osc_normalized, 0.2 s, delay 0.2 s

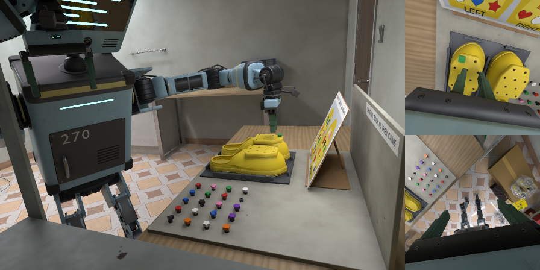R 419 -107 408, 0 0 -100, 0 -100 0, 110. L 458 595 150, 1 0 -100, 48 -88 1, 26. Base. Camera 1091 -239 440, -77 58 -28, 62 78 -10

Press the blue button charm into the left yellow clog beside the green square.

[0.000, 0.000, 0.000, 0.000, 0.000, 0.000, -1.00, -0.016, -0.306, 0.002, 0.000, 0.000, 0.000, 0.42, 0.000, 0.000, 0.000]
